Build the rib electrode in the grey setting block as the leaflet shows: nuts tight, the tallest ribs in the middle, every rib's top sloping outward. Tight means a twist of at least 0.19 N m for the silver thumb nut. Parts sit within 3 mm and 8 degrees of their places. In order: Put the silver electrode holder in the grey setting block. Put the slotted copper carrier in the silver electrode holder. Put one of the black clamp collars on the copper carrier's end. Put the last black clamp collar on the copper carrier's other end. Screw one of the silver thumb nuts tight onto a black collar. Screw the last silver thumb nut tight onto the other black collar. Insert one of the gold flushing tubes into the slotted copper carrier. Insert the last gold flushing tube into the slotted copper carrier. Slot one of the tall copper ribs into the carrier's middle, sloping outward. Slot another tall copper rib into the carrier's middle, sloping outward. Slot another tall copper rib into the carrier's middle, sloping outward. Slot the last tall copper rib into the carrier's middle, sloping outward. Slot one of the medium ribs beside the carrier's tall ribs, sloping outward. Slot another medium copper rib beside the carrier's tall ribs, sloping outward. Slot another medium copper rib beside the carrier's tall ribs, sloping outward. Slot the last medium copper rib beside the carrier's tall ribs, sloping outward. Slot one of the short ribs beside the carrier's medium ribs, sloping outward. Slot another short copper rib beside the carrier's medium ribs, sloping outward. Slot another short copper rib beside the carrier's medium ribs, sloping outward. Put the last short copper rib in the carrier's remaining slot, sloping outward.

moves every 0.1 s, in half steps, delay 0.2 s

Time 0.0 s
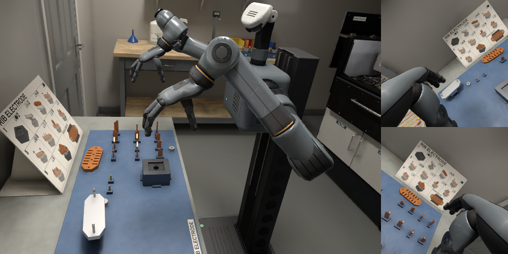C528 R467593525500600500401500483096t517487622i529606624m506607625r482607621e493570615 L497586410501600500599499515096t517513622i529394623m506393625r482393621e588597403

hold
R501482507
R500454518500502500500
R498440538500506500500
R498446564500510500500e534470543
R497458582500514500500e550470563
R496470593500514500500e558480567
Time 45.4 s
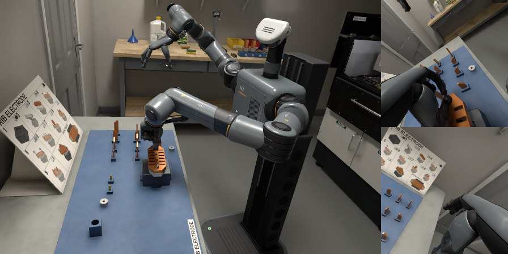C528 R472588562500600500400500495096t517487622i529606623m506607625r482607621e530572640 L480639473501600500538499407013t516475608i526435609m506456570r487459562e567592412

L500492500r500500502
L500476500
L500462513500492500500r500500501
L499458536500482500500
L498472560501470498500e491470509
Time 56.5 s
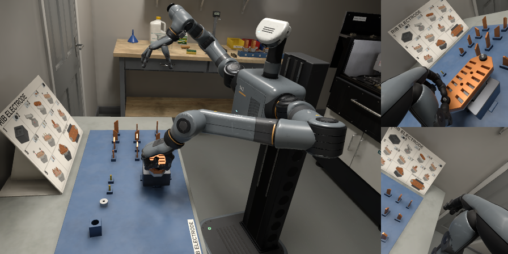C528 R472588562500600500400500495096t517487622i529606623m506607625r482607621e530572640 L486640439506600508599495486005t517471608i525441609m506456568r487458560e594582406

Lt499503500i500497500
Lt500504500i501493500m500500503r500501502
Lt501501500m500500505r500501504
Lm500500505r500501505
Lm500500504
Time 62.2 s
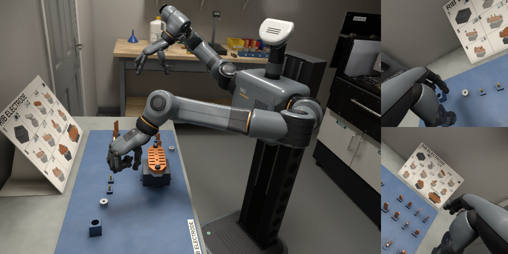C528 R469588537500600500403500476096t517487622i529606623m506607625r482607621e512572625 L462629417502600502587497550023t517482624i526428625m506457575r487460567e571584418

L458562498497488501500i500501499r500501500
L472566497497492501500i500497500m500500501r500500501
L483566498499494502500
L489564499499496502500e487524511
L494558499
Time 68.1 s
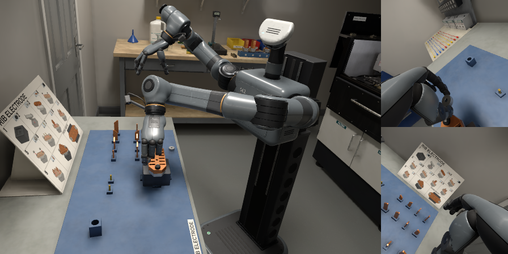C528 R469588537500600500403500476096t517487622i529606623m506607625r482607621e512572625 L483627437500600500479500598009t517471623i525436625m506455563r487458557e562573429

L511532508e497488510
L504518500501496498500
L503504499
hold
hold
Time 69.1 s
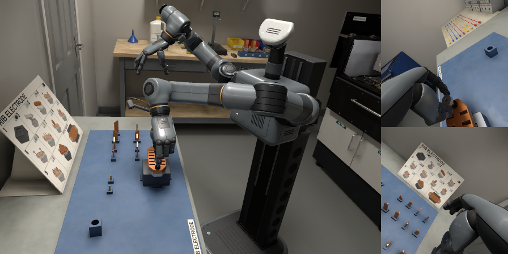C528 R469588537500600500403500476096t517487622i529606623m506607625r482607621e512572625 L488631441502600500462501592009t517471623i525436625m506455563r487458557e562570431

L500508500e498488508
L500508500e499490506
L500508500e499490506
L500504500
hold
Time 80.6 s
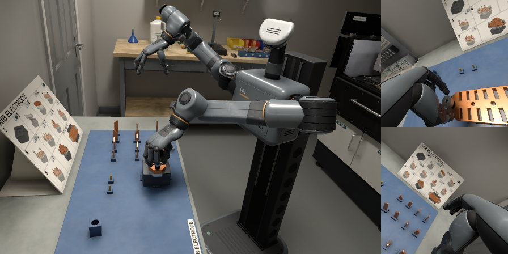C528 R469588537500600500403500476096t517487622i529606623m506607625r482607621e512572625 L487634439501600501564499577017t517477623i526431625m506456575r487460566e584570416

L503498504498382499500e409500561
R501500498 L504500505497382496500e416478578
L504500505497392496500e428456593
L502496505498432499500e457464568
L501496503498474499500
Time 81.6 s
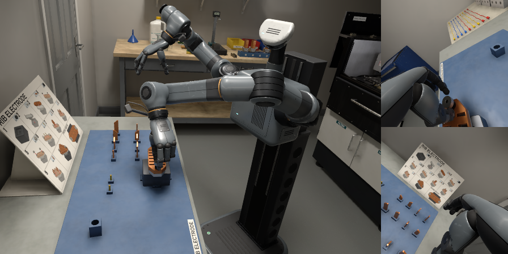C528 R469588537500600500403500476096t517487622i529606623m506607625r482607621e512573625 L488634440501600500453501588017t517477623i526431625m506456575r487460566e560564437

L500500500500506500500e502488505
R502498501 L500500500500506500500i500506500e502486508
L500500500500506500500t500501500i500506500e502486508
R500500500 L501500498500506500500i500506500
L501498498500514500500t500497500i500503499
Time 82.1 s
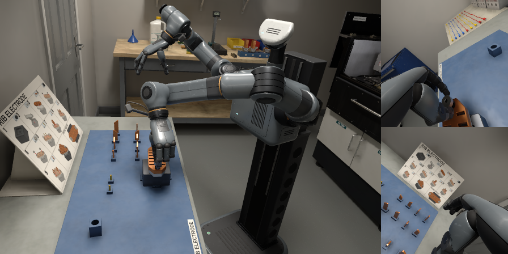C528 R469588537500600500403500476096t517487622i529606623m506607625r482607621e512572625 L488634440501600500457501590011t517474624i525436625m506456575r487460566e560561439

L499500497502552501500t501492498i500506497m500500498r500500498
L496500498503592499500t501487497i500509496m500500497r500500497
L502500496500610500500
L500498496500614500500m500500497r500500497
L500500496502616501500t500490498m500500497r500500497
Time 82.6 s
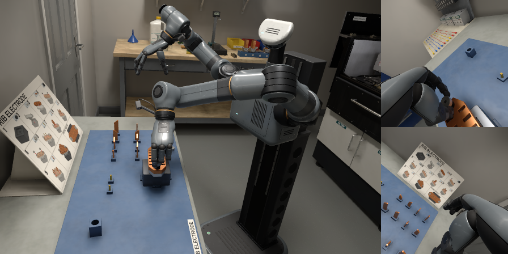C528 R469588537500600499403500476096t517487622i529606623m506607625r482607621e512572625 L487634440502600500524500597009t517473623i525439624m506456572r487460564e571558430

L498500495502616501500m500500497e592514442
R501500498 L498500495502616501500m500500497r500500497
L497500496502614501500
L496500495501600503500m500500497r500499497e548516478
L496500495501586503500
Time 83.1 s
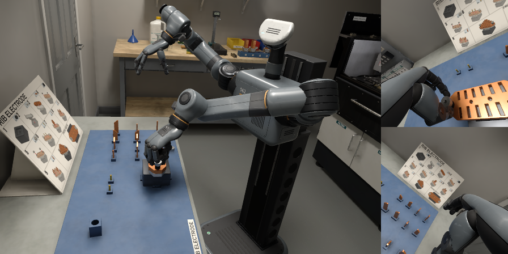C528 R470588537500600499403500476096t517487622i529606623m506607625r482607621e512573625 L487634440503600500594498535009t517473623i525439624m506456568r487460560e592563416

L496498495502578501500m500500497
L496500495502576501500r500499499e499534484
L495500497502576501500e490562477
R498500499 L494500499502580501500e475588475
L494500499502592501500m500499499r500499499e454598485
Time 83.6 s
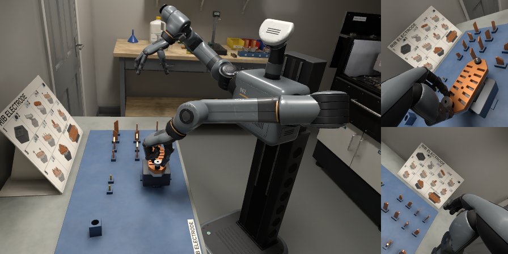C528 R470588537500600499403500476096t517487622i529606623m506607625r482607621e512573625 L487634440502600499592498462009t517473624i525439624m506456564r487458557e594570412

L494500499503604499500
L496500500503610499500
L495500502503614499500
L496500503503616499500e388520563
L497500505501612498500
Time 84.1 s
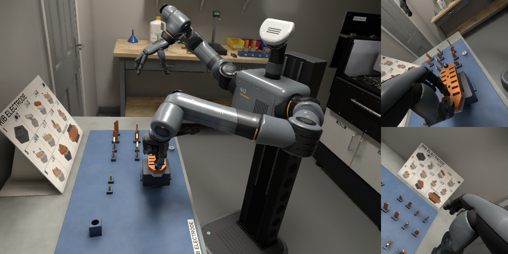C528 R470588537500600500403500476096t517487622i529606623m506607625r482607621e512572625 L487634441500600500522499403010t518473624i525438624m506455563r486457556e576589415

L497500505500574500500e428494555
L495500504501530498500
hold
hold
L497500501
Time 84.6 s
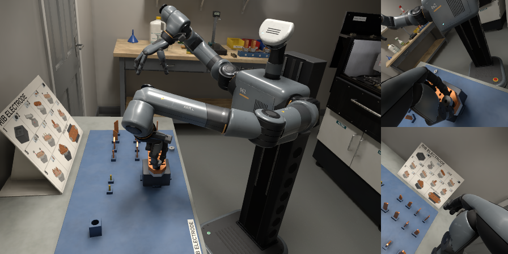C528 R470588537500600500403500476096t517487622i529606623m506607625r482607621e512573625 L487634441501600500468501405010t518473624i525438624m506455563r486457556e561589426

hold
hold
hold
L495500504t499491498i500508498
L494500506500498500500t500496499i500504499
L494498506500496500500t500501500i500499500
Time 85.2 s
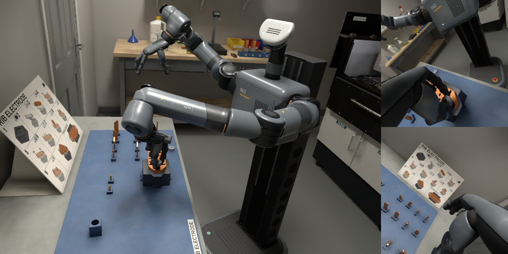C528 R470588537500600500403500476096t517487622i529606623m506607625r482607621e512573625 L487634441501600500468501405009t518472624i525438624m506455563r486457556e561589426

R498502499 L495500504500486500500t500501500
L495500502499448502500t500501500i500498500
R500500500 L496500498499408502500t499501500i500498500e587490438
L501500494502388501500t500503500i501496500
L506498494502384501500e604468449
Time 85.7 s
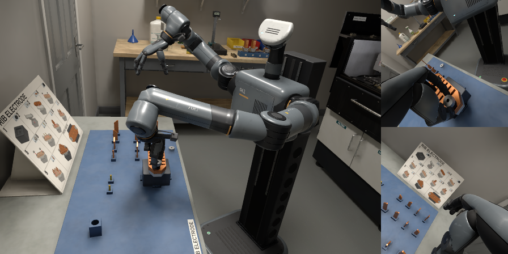C528 R469589537500600500403500476096t517487622i529606623m506607625r482607621e512573625 L485634441501600499505499400014t518475624i525435625m506455563r486457556e571588418

L505500496502390501500t500502500m500500501r500500501e597456466
L501500498502398501500i500498500m500501505r500501505
L498500499501404503500t499499500m500502507e559450495
L501498498501410503500m500501508r500501505
L503498499501416503500i500499500m500500506r500501505
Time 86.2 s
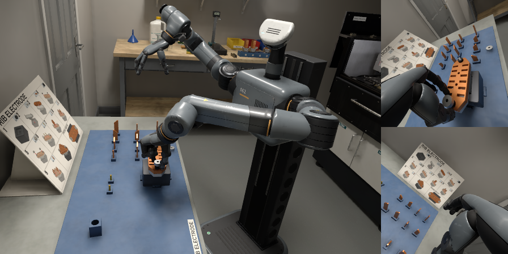C528 R469588537500600500403500476096t517487622i529606623m506607625r482607621e512573625 L486634440502600499586498450017t517478624i525431625m506456568r487458560e593577411

L503500499500416500500m500500504r500501505e510470507
L503500499500414500500
L501500498499410502500m500500501e480480512
L501500498497398501500
R499500502 L502500501498388499500m500500501
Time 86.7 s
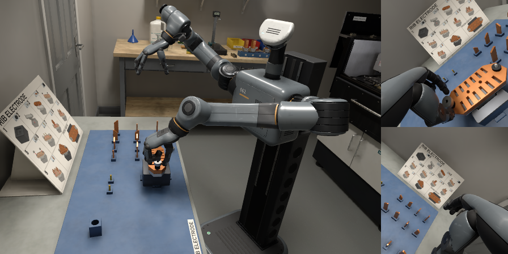C528 R469588537500600500403500476096t517487622i529606623m506607625r482607621e512573625 L487634439502600501596498527017t517477624i526431625m506457574r487460566e594569413

R499500502 L502500501498384499500e418482540
L503500499496382500500
L504498502496382498500e408492558
L503498504498384499500
L503500504497384496500e417498571
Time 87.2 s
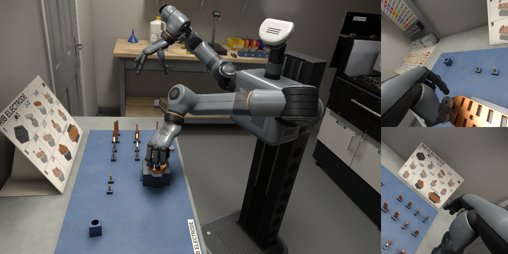C528 R469588537500600500403500476096t517487622i529606623m506607625r482607621e512572625 L488634439501600501523499597017t517477624i526431625m506457575r487459566e574566423

L503500506497394496500e428478584
L502496505498436499500
L502496501498476499500e485490524
R504498497
hold
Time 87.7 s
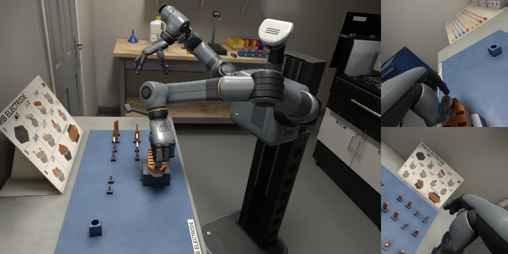C528 R469588537500600500403500476096t517487622i529606623m506607625r482607621e512573625 L488634440501600500453501588017t517477624i526431625m506457575r487459566e560564437

L500500500
Lt500498500
L501500503500502500500t500494500i500504500
R502500501 L502500501500506500500
L501500498500508500500t500495500i500504500
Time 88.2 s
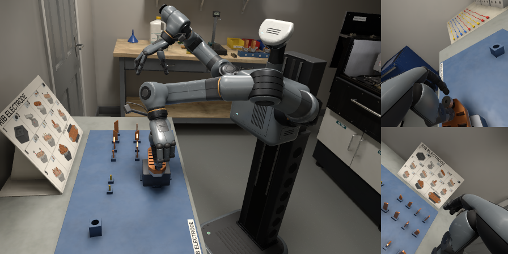C528 R469588537500600500403500476096t517487622i529606623m506607625r482607621e512573625 L488634440502600500454501589013t517474624i525432625m506457575r487459566e560563438

L501498498500506500500t500500499i500504500
L501500498500504500500t500500499i500504500
L501500498500506500500i500504500
L501500498500534500500t501494499i500502499
L500500496500578500500t501489498i500505498m500500497r500500498
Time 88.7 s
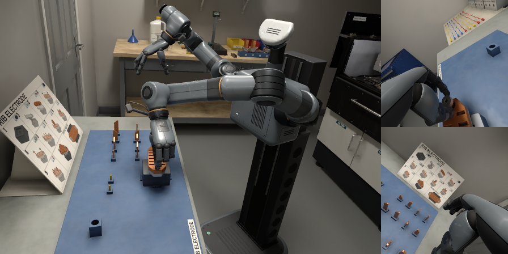C528 R469588537500600500403500476096t517487622i529606623m506607625r482607621e512573625 L488634440502600500462501592011t517474623i525437625m506457575r487459566e561563437

L500498496502606501500t501487498i500507498r500500497e571480447
L501498494502614501500t500487497i499507498m500500497
R502498496 L499500493502614501500m500500497r500500497
L499500493500616500500t500489497m500500497r500500497e589510443
L497500494500616500500m500500497
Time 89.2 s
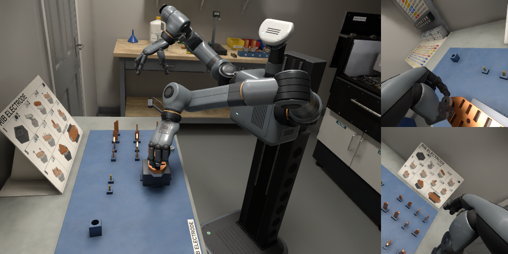C528 R470588537500600499403500476096t517487622i529606623m506607625r482607621e512573625 L487634440502600500556499583009t517472624i525438624m506457571r487459562e578561423

L497500494502616501500m500500497r500500497e575520461
L497500494504606502500m500500497
L496500495503592504500
L494500494501582503500m500500497r500499498
L493498496502578501500
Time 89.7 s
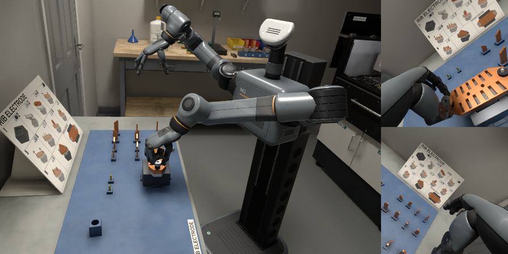C528 R470588537500600500403500476096t517487622i529606623m506607625r482607621e512573625 L487634440502600499600498501009t517472624i525438624m506456566r487459559e595565414

L492500498502578501500e489550483
L491500500502578501500m500499499r500499499e478580477
L494500499502588501500e461590484
L494500499503600499500
R496502503 L495500502503610499500
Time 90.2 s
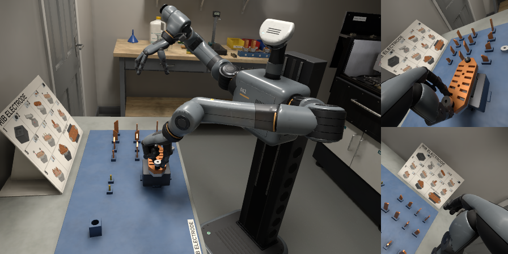C528 R470588537500600500403500476096t517487622i529606623m506607625r482607621e512573624 L487634440501600499579499438009t517473624i525438624m506456564r487458557e591579410

L495500504503614499500
L497500505503616499500
L499500506501616498500e391510574
L498498508501586498500
L499498506501542498500
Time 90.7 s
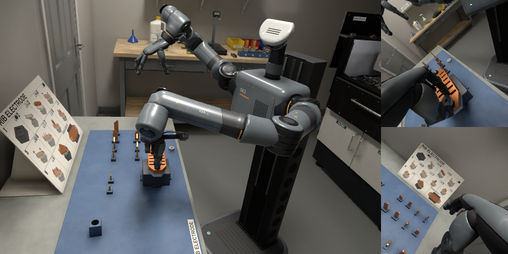C528 R470588537500600500403500476096t517487622i529606623m506607625r482607621e512572625 L486634441500600500486500401009t517471623i525437625m506456564r486458557e566589421

hold
hold
hold
L497498505500498500500t501495499i500504499
Lt501500500i500499500
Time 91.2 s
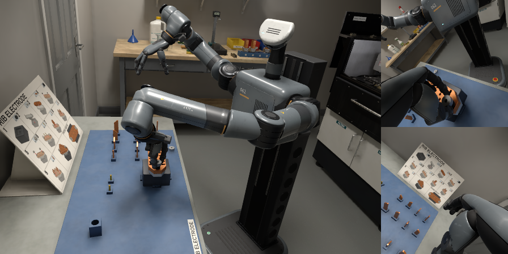C528 R470588537500600500403500476096t517487622i529606623m506607625r482607621e512572625 L487634441501600500468501405009t516471623i525437624m506456564r486458557e561589425

L497500505500496500500t500501500
L498500504500488500500t500501500i500498500
L497500501500448500500t499502500i500498500e546492463
R501500498 L499498497500406500500t500503500i501496500
L504498493500386500500e604476435
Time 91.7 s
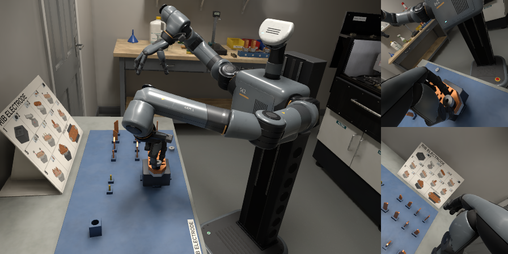C528 R469589537500600500403500476096t517487622i529606623m506607625r482607621e513573625 L485634441501600500485500401013t517475624i525435625m506456564r486458557e565589422

L504498493501384503500i500498500e607466448
L502500496501390503500m500501503r500501502e596462465
L500500500501398503500i500499500m500500506r500501505
L500500500501406503500m500501507r500502506e556446496
L501498498501412503500m500500506r500501506
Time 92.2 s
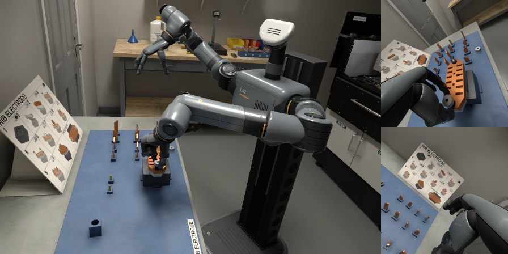C528 R469588537500600500403500476096t517487622i529606623m506607625r482607621e512573625 L486634440502600499582498442016t517477624i525431625m506456568r487459560e590580410

L502498496501416503500m500500505r500501505
L503500499500416500500e510472507
L503500499500414500500e494474511
L501500498499410502500m500500501
L502500501497400501500e458484519
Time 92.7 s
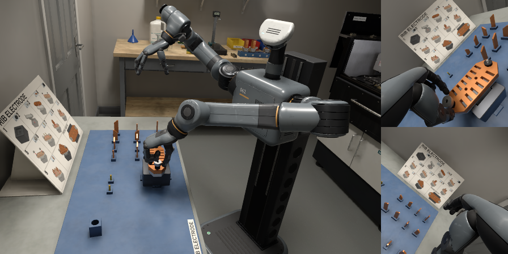C528 R469588537500600500403500476096t517487622i529606623m506607625r482607621e512573625 L487634439502600500598498519017t517477624i526431625m506456574r487460566e595570412

R499500502 L502500501497390501500
L502498501497384501500e418482540
L502496501498382499500
L503498504498382499500e408492558
L503500504496384498500
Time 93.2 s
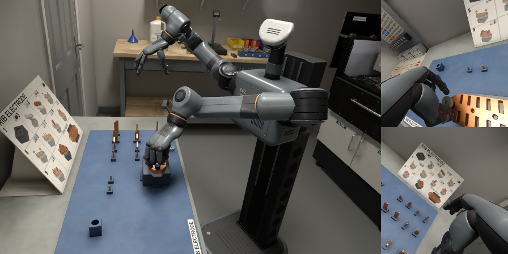C528 R469588537500600500403500476096t517487622i529606623m506607625r482607621e512572625 L487634439501600501544499590017t517477624i526431625m506456575r487460566e579566420

L503500504497384496500e414498572
R501498498 L503500504499394497500e429478582
L503496504498436499500
L503494504498478499500
hold
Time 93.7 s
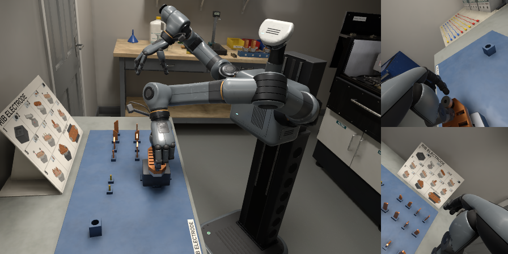C528 R469588537500600500403500476096t517487622i529606623m506607625r482607621e512573624 L488634440501600500455500589017t517477624i526431625m506456575r487460566e561564437

L501500498
Lt500496500i500502500
L498500499501504498500t500495500i500504500
L500500500500506500500t500495500
R502500501 L501500498500506500500t500501500i500504500
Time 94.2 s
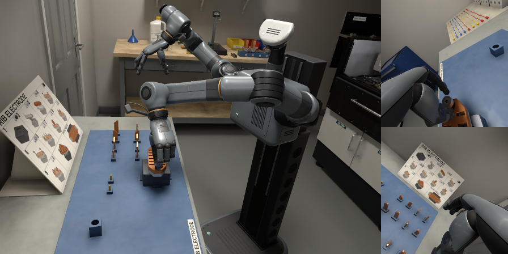C528 R469588537500600500403500476096t517487622i529606623m506607625r482607621e512573624 L488634440502600500455501589013t517474624i525433625m506456575r487460566e560564437

L501500498500506500500t500501500i500504500e502492501
R501500498 L501500498500506500500i500504500
L501500498500516500500i500504500
L499500497500554500500t500497500i500501500
L499500497500594500500t500493499i500504499m500500499r500500499
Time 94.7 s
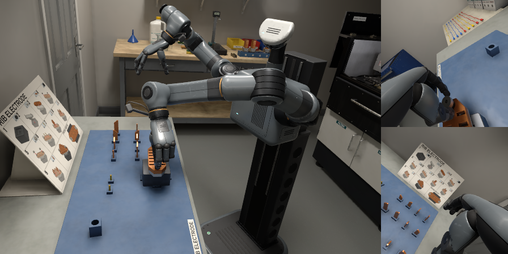C528 R469588537500600500403500476096t517487622i529606623m506607625r482607621e512572625 L488634440502600500462501593012t517475624i525438625m506456575r487460566e561562436

L502500496502612501500t501489497i500507497m500500497r500500497e579482445
L500500496502616501500t500488497i499509497
L500500496500616500500t500488497i499509497m500500497r500500497
L497500496502616501500m500500497r500500497e588514445
L497500496502616501500m500500497
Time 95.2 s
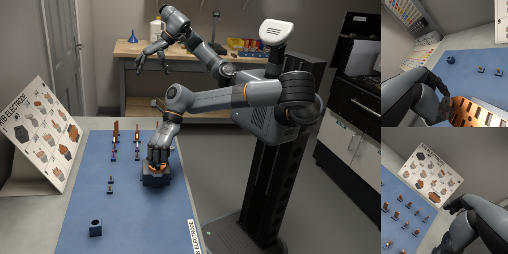C528 R469588537500600499403500476096t517487622i529606623m506607625r482607621e512573625 L487634439502600499556499583009t517473624i525439624m506456572r487460563e581561422

L498498495502612501500m500500497r500500497
L498498495501598503500e547514480
L496500495501584503500m500500497r500499497
L496498495502576501500
L496498495502576501500e497536485
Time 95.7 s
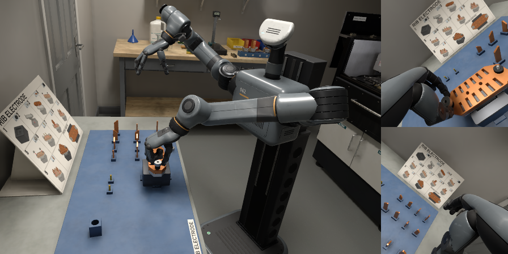C528 R470588537500600500403500476096t517487622i529606623m506607625r482607621e512573625 L487634440502600499600498495009t517473624i525439624m506456567r487459558e595564415

L495500497502576501500m500499498r500499499e487566477
L493500496503580499500e473586479
R498500499 L495500497503592499500e451588490
L494500499503604499500m500500499r500499499
L496500500503612499500
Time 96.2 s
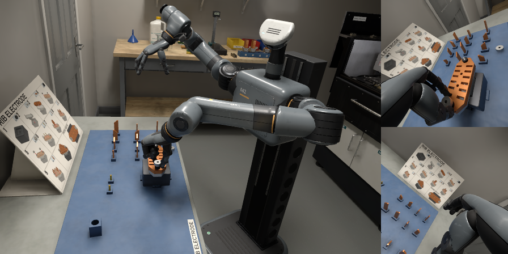C528 R470588537500600500403500476096t517487622i529606623m506607625r482607621e512573625 L487634441501600499574498432010t518473624i525439624m506455564r487458557e590581410

L495500502503616499500
L496500503503616499500e389518564
L495500504501608498500e399498576
L495498504500570500500
hold
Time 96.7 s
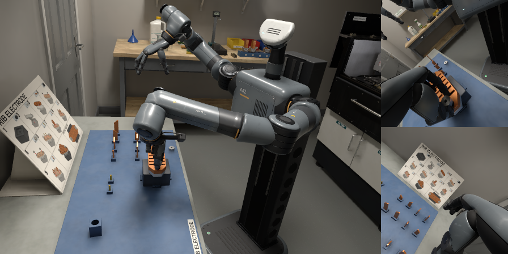C528 R470588537500600500403500476096t517487622i529606623m506607625r482607621e512572625 L487634441500600500479500402009t518472623i525438625m506455564r486457556e565589423

Lt498490498
hold
L497500501
L497500501
hold
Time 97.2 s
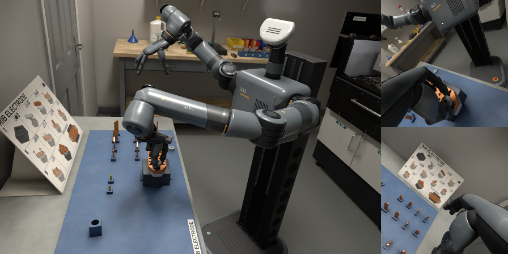C528 R470588537500600500403500476096t517487622i529606623m506607625r482607621e512572625 L487634441500600500468500405009t517472624i525438625m506455564r486457556e562589425

hold
L495500504t499492498i499509498
L493500505500498500500t500497499i500504499
R498502499 L493500505500496500500t500501500i500500499
L494500503500486500500t500501500i500499500
L495500502500448500500t500502500i500498500
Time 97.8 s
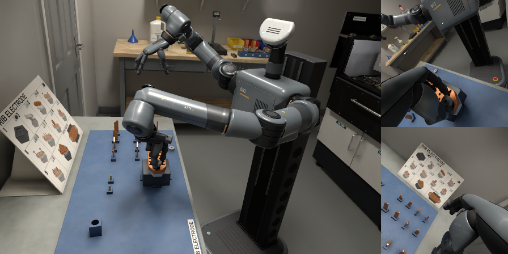C528 R470588537500600500403500476096t517487622i529606623m506607625r482607621e512572625 L487634441500600500470500405010t517473624i525437625m506455564r486457556e562589425

L496500500500408500500t500502500i500498500e581488441
L500498496502388501500t500504500i500496500m500500501r500500501
L503498495502384501500i500496500m500501505r500501505
L505498496502388501500t500502500i500497500m500500506r500503506e596460465
L501498498501394503500i500498500m500500506r500502507
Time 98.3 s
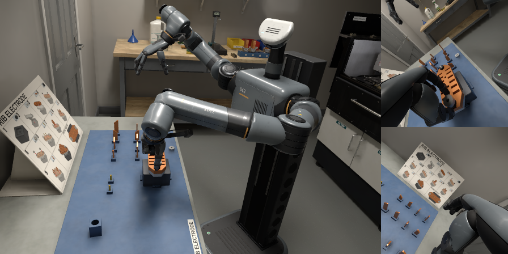C528 R470588537500600500403500476096t517487622i529606623m506607625r482607621e512572625 L486634440501600499546498411016t517477624i525432625m506456565r487458558e581585413

L500500500501402503500m500500506r500501505e559444495
L502500501501410503500m500500505r500500504
L503498499501414503500
L503500499502416501500e511474506
L503500499502414501500m500500501
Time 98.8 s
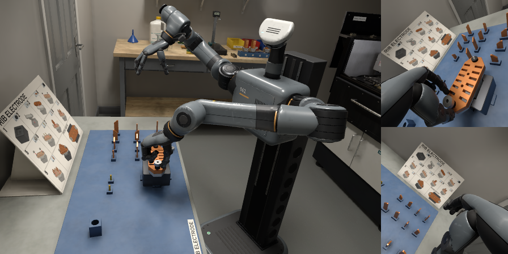C528 R469588537500600500403500476096t517487622i529606623m506607625r482607621e512572625 L486634439502600499598498480018t517478624i526430625m506456574r487460566e596573411

L501500498499410502500e477482513
R499500502 L503500499497398501500
L502498501498388499500
L502498501498384499500e416484539
L501500503498384499500
